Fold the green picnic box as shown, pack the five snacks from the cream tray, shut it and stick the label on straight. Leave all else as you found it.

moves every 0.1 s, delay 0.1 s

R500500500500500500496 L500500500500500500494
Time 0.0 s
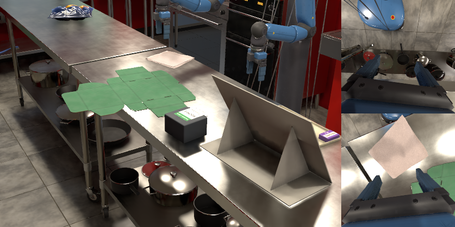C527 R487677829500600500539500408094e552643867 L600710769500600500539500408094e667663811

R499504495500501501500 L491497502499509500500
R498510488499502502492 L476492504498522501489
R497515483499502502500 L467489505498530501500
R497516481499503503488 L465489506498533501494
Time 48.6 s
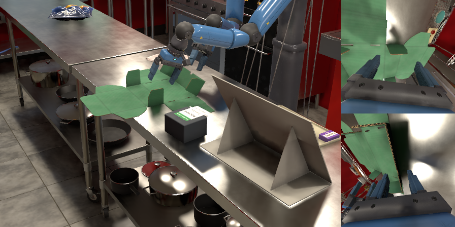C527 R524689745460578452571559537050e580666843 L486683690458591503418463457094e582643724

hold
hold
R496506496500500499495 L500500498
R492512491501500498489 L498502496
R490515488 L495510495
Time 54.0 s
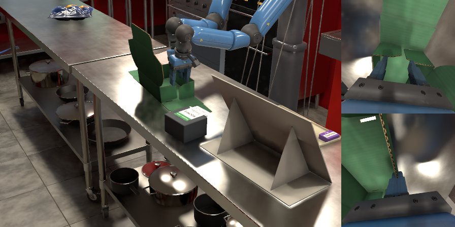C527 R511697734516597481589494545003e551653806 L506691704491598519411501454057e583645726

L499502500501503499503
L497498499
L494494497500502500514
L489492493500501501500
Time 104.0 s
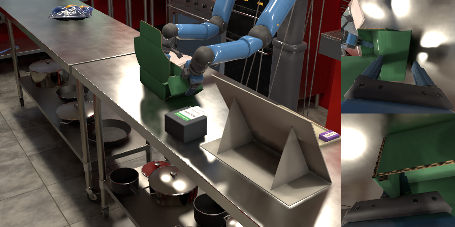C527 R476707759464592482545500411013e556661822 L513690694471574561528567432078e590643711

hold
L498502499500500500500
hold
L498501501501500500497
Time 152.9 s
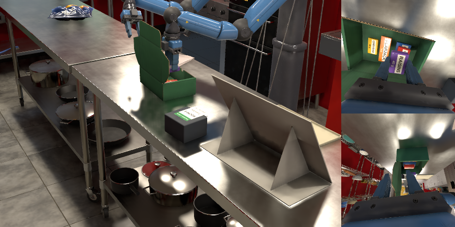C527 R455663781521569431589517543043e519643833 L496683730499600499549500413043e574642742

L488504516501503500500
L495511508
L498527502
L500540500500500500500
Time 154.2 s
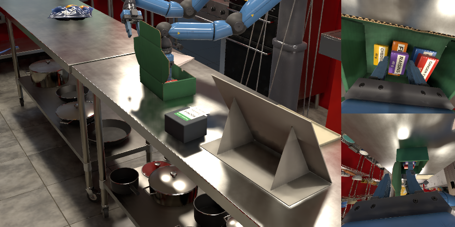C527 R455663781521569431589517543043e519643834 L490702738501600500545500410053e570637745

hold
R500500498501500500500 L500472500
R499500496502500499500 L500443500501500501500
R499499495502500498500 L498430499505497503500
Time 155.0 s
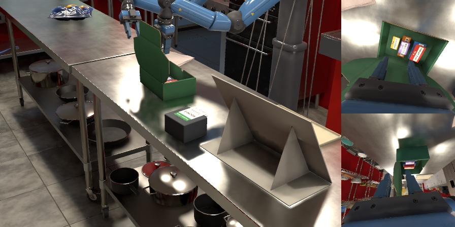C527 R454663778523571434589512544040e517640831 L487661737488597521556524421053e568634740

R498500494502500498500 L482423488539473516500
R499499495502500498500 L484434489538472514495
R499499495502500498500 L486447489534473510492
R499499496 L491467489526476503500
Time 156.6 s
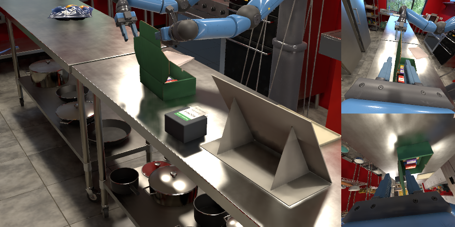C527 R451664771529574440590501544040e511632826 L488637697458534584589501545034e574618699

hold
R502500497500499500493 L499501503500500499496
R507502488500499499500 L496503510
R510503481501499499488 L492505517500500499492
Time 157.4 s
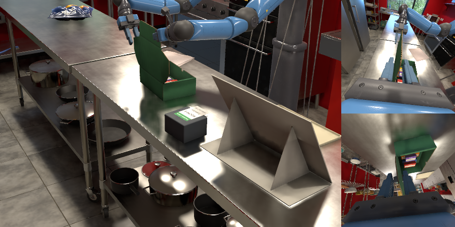C527 R456665761532574441589498545028e513633821 L484639705458534584589498545026e573622704

hold
R500499501500500500472 L501499500500500500474
hold
hold
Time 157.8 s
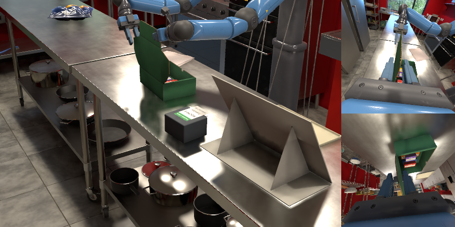C527 R456665761532574441589498545028e513633821 L484639706458534584589498546026e573622704

hold
hold
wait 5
R502500499
hold
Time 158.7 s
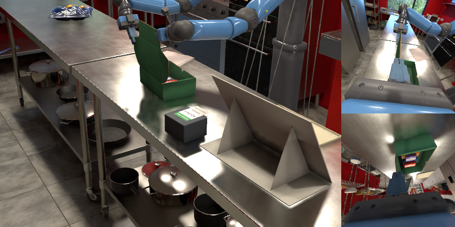C527 R456665761532574441589498545002e513633821 L484639706458534584589498546002e573622704

hold
L505501503493500514500
L511502506486500528500
L515504508483500534500
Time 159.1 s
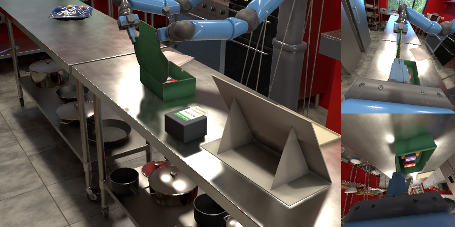C527 R456665761532574441589498545002e513633821 L485639706455534583589507545002e575626705

L515507508481500538500
R501500500 L514511508479500543500
L513514508478500545500
L510517507477500544500
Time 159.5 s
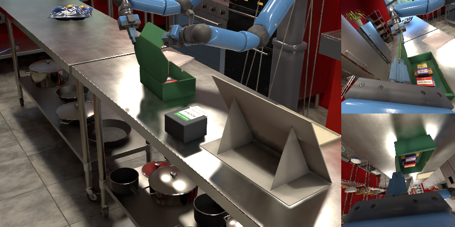C527 R457665761531574441589499545002e513633821 L491642709437526573568565535002e590645714

L506518505478500543500
L503519503479500541500
L500519502479500540500
L499518501480500538500
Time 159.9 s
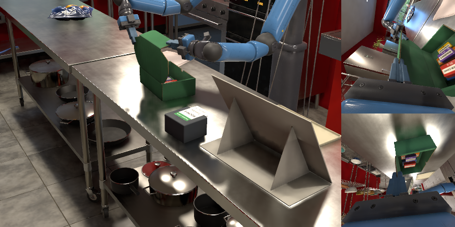C527 R457665761531575441589499545002e513633821 L495650711427504568512599507002e600653721

L497516500481500536500
L494515499482500534500
L494512499485500529500
L496506500491499515500
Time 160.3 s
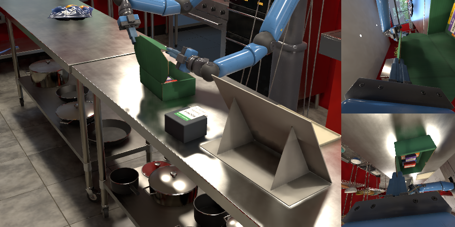C527 R457665761531575441589499545002e513633821 L494657710431483570458588479002e596650718

L499499501499499499510
L503492503508500482508
L505488504514500471515
L506485503517500466500
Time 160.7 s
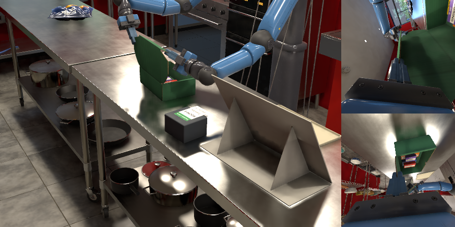C527 R456665761531575441589498545002e513633821 L493657710431484570457588478007e595650718

L505484501519500464500
L506483494519500463519
L514480483520500462500
L518480475515500467504
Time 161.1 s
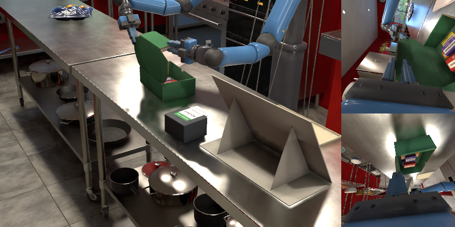C527 R457665761531575441589498545002e513633821 L496650710427503568509600504028e600654721

L516490474501504482500
L510499475488508497500
L505506478477513508500
L501510481470517516500
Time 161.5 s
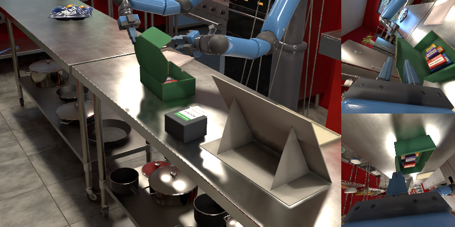C527 R457665761531575441589498545002e513633821 L503645699434522572538592506032e597648712

L498512483466519521500
L497512485465520524500
L496512487467521524500
L496512488470521522503
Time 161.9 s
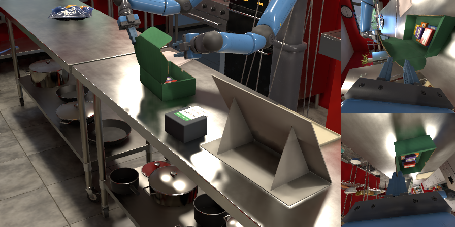C527 R457665761531575441589498545002e513633821 L502650691445540573504589455032e590639704

L497511489475520520500
L497511489478520518504
L497511490478521517500
L496511490477523516505
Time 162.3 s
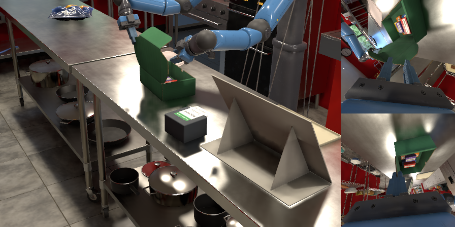C527 R457665761531575441589498545002e513633821 L501656686453552571462560430032e585632700

L496511491477525516500
L495510492476527516500
L495511493476529516500
L496509495480525513500
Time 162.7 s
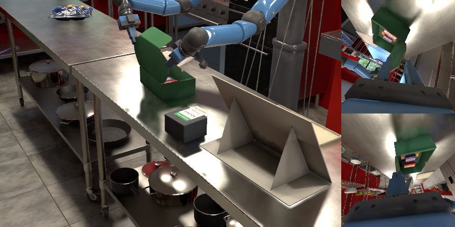C527 R457665761531575441589498545002e513633821 L499661682464566566425522437037e578622698

L498504497489513507500
L500501499496504502500
hold
hold
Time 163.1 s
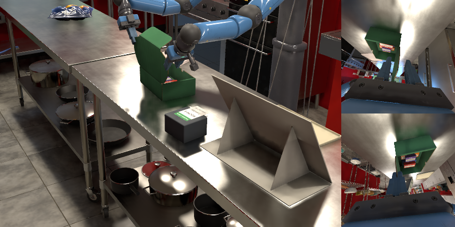C527 R457665761531575441589498545002e513633821 L498663681471574560411502455037e575618698

L495500497500501500500
L491501499500502499491
L487502517
L485504532500500500500
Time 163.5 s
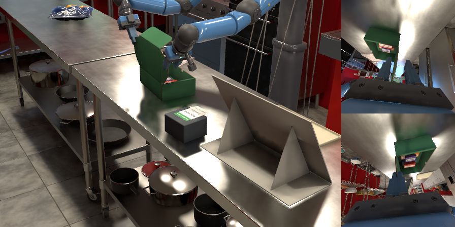C527 R457665761531575441589498545002e513633821 L496663680472574561410502456037e572611696

L490504525
L496500510
hold
L501499499500500500472
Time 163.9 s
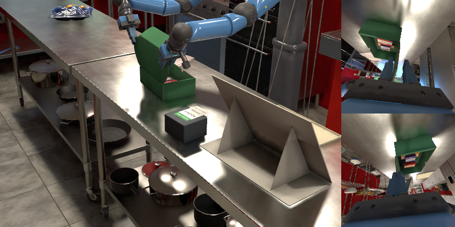C527 R457665761531575441589498545002e513633820 L491665689472575561410502456028e571617702

L501500499
hold
hold
hold
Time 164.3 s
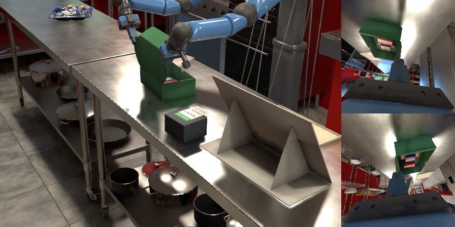C527 R457665761532575441589498545002e513633821 L491664689472574561410502456002e571617702

hold
R503500501499507500500 L502502503500493500500
R507500501499515500500 L504502505500486500500
R509500502499518501500 L506502506500482500500
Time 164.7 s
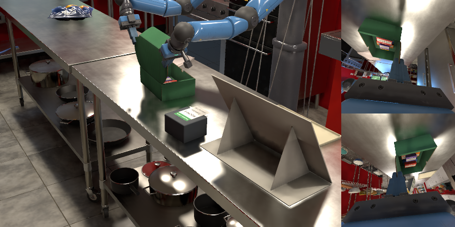C527 R457665762527575439592498538002e515635821 L492664689468575558413502450002e573621703

R510500502499517500500 L506502507500482500500
R511500501499521500500 L507503509500478500500
R513500500499529500500 L508503511500472500500
R516500499499534501500 L508504513500467500500
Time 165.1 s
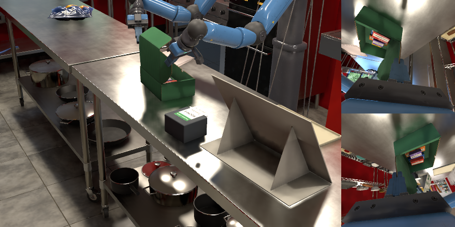C527 R462665763506575434600499508002e527647825 L495664692450575544433500425002e584638711

R518500497499536501500 L508504515500464501500
R518501495499537501500 L506504516500463501500
R517501493499538501500 L504504517500463501500
R516502490498539501500 L502505517500461502500
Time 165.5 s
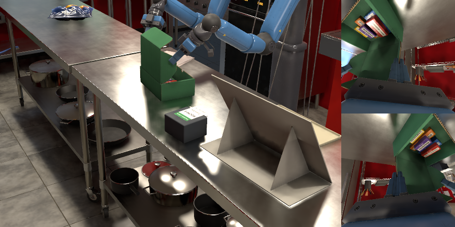C527 R469665762467573440588501453002e548659828 L498664698433573511483498402002e598655727

R515503487497542502500 L500506518501458503500
R514503486496540503500 L499507517501460505500
R513504489495533505500 L500508515500467507500
R513507494493522508500 L504510512498478511500
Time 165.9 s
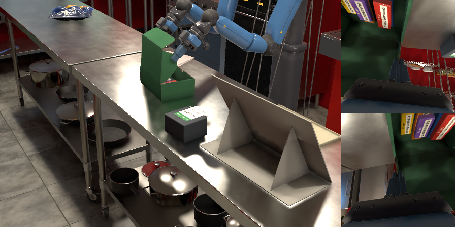C527 R476666757434568467545500411002e563663827 L499665706433568469542499409002e606661741

R515512501490511514500 L510514509495489517500
R516516506489504519500 L515518508492496521500
R517518509490501522500 L518520507489499522500
R515517508491499521500 L517520506489500520500
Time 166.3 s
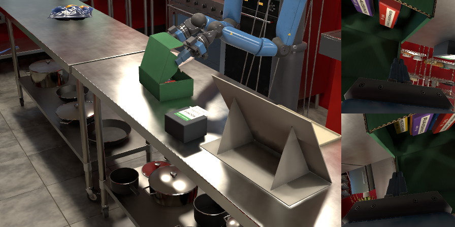C527 R482671758415543470531495405002e575666836 L503671710423543453555506417002e622665748

R509515506492498517500 L512517503491501516500
R505514504494499514500 L508515501492501513500
R504512503495499512516 L506514501493501511500
R504508503497497508500 L504510502496501507500
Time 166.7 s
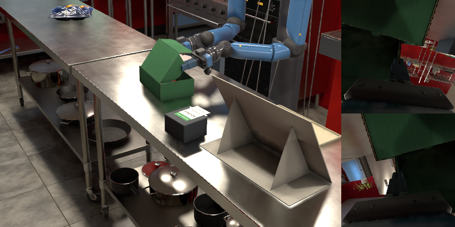C527 R486678760408517465535494406002e583666848 L508677711415516451551507414002e637666751

R504502503500497504500
L501502501
R501499501500499499500
hold
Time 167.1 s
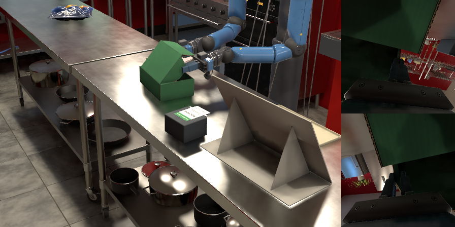C527 R488679761408511462538495408018e585666850 L509678712414511451550508414002e639666751

R499500500
hold
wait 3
R499500500
R498500500
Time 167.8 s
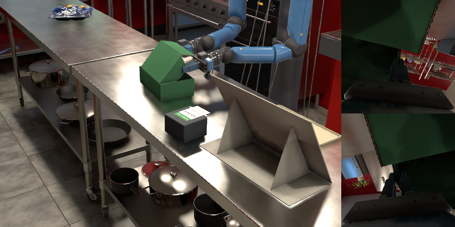C527 R488679761409512461538495408018e585666850 L509679712413511451550507414002e639666751

hold
hold
hold
R522496512502498500500
R538492527503497500500
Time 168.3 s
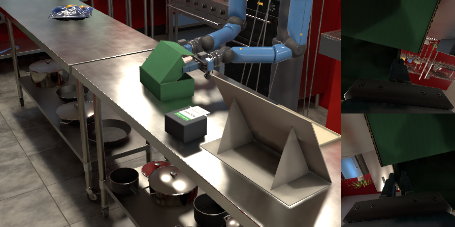C527 R487679761409512461538495408018e585666850 L509679712413511451550507414002e639666751

R518494543
R488496549501500499500
R481491530505500498500
R487483505510498497500
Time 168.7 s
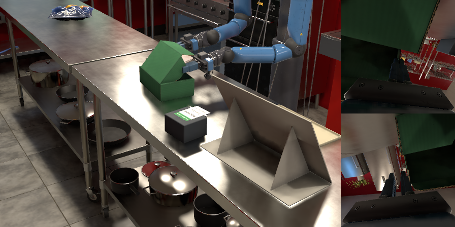C527 R494677777410514459541498409018e596663863 L509679712414511451550507414002e639666751

R491479491512498496500
R492477488514498494500
R490471486519496492500
R488465483523494491500
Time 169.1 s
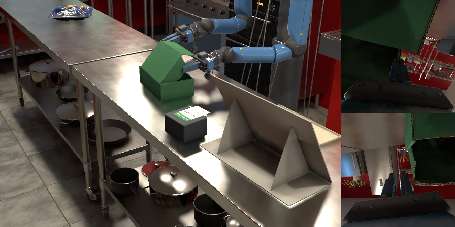C527 R489668777412527460543510410018e594664858 L509679712413511451550507414002e639666751

R487463481524493491500
R486464478525492491500
R484464474528489491500
R482466471528487491500
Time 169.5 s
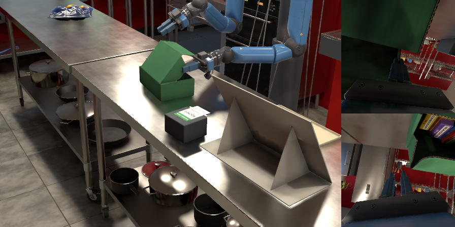C527 R483652769421551466555534424018e576666838 L509679712414511451550507414002e639666751

R481481467524481492500
R481501462519475492500
R480522457515470488500
R480536454513466484500
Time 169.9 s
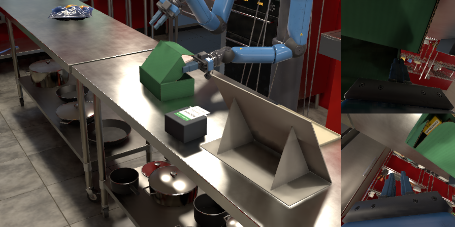C527 R476644754438571467577549459018e553657815 L509679712413511451550507414002e639666751

R483539459510469483500
R487536467507475485500
R489534472506478486500
R490533475506480487500
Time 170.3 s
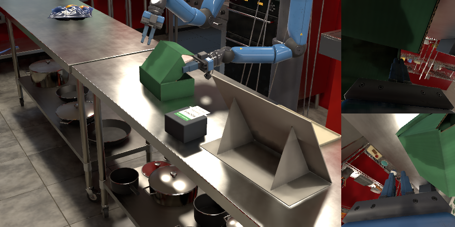C527 R468660736474588460595531505018e537646805 L509679712414511451550507414002e639666751

R493529481504484490500
R495526485503488492500
R496525487502491493500
R495525488502491494500
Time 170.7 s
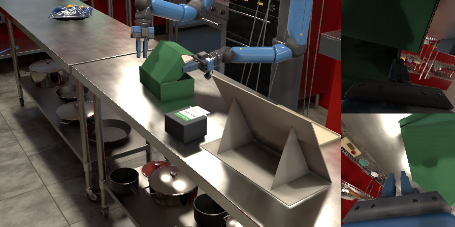C527 R465672727499593463594514532018e526634798 L509679712413511451550507414002e639666751

R496527490502492495492
R501532495502495497500
R506535500501498499482
R511532505
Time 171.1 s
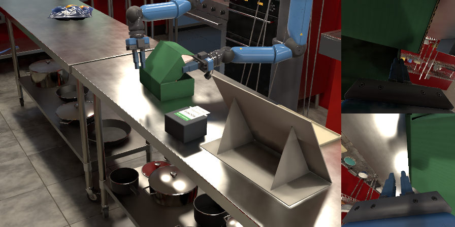C527 R464684722510594467590505543018e520621793 L509679712413511451550507414002e639666751

R514524507500500500500
R514514507
R511507505
R506503503
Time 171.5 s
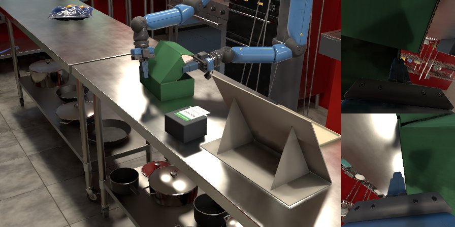C527 R470694725511594467590505544000e524629795 L509679712414511451550507414002e639666751

hold
hold
L500501499499500499510
L500501499498501499516
